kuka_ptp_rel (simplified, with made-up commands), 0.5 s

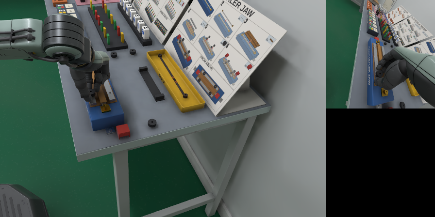R joints 29 9 88 37 -89 -80, 527 -105 877, 1 0 -100, 61 79 0, 26, tips 19 34 148, 31 79 150, 9 78 149, -13 49 80. Torso joints 789. Base. Camera 375 -690 1361, 42 60 -68, 86 -51 7

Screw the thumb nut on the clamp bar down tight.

PTP_REL {A1 -4.39, A2 13.56, A3 -19.38, A4 -4.94, A5 -18.41, A6 -36.57}
GRIP(18.3)
SET_thumb({thumb_x 0.9, thumb_y 2.5, thumb_z -0.1})
SET_index({index_x 0.0, index_y -4.0, index_z 0.0})
SET_middle({middle_x -0.1, middle_y -3.3, middle_z 0.1})
